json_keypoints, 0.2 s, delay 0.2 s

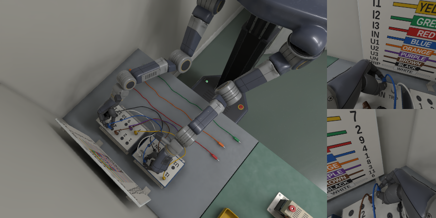R 776 -217 127, 46 50 -73, 74 -68 0, 0, tips 16 37 124, 16 58 125, 7 45 63, -10 43 56, -22 42 51. L 778 26 124, 35 -58 -73, -86 -51 -1, 0, tips 16 -37 125, 16 -58 126, 6 -45 63, -10 -44 56, -23 -41 51. Base. Camera 765 182 1082, -22 -26 -94, -68 73 -5
{"right": {"points": [720.6, -277.4, 215.3, 768.6, -210.3, 127.5, 783.5, -224.0, 127.5], "thumb": [15.9, 36.7, 124.4], "index": [15.7, 58.4, 125.4], "middle": [6.6, 45.4, 62.6], "ring": [-9.9, 43.2, 56.0], "little": [-22.4, 42.4, 51.0]}, "left": {"points": [735.3, 96.0, 211.6, 768.9, 20.9, 123.7, 786.3, 31.2, 123.8], "thumb": [15.8, -36.5, 124.5], "index": [16.3, -58.3, 125.8], "middle": [6.4, -45.1, 62.7], "ring": [-10.2, -43.6, 56.1], "little": [-22.6, -41.5, 51.0]}, "base": [0.0, 0.0, 0.000]}

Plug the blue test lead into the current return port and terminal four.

{"right": {"points": [720.9, -276.6, 209.7, 769.0, -209.6, 122.0, 783.7, -223.1, 121.9], "thumb": [18.0, 50.1, 120.1], "index": [17.6, 45.4, 120.7], "middle": [6.5, 45.4, 62.8], "ring": [-9.9, 43.3, 56.1], "little": [-22.1, 42.4, 51.0]}, "left": {"points": [731.8, 93.3, 206.6, 765.1, 17.3, 119.4, 782.3, 27.5, 119.3], "thumb": [17.2, -49.9, 120.3], "index": [18.3, -44.4, 120.8], "middle": [6.4, -45.1, 62.8], "ring": [-10.7, -43.2, 55.7], "little": [-22.2, -41.5, 51.1]}, "base": [0.1, 0.0, 0.000]}
